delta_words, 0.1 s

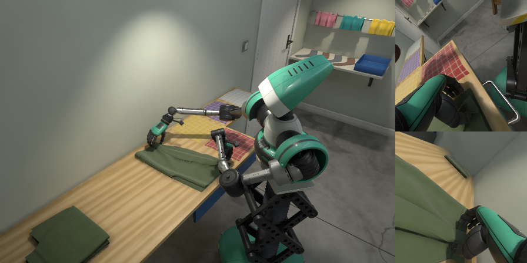R -235 1026 1389, -19 98 -8, -63 -18 -75, 47, tips 15 16 124, 21 78 126, 4 78 125, -12 78 122, -27 81 110. L 166 1027 1247, -10 99 -14, -58 -17 -80, 47, tips 15 -16 124, 21 -78 125, 4 -78 125, -12 -78 122, -27 -80 109. Base. Camera 1924, 1 56 83, 100 -1 0

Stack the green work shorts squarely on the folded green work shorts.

R right 1 up 1 away 2 tipaway 3 tipright 3 open 1t500500500i500500500m500500500r499500501l500500500 L right 1 away 2 tipaway 3 tipright 2 close 1t500500500i500500500m500500500r500500501l500500500 B500500500
